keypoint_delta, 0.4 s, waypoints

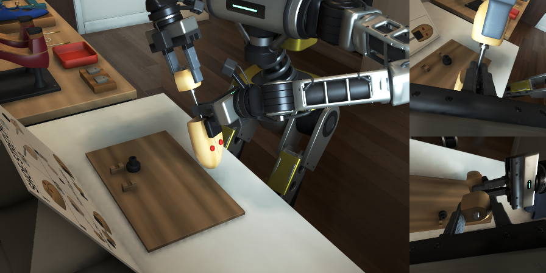R -37 428 930, 32 91 -24, 73 -40 -55, 43. L -14 493 912, -73 41 55, 60 0 80, 7. Base. Camera 1418, 0 53 85, 100 0 0

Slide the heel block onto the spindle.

R502505500508496493493504504 L500499500497501495504501505 B500500500
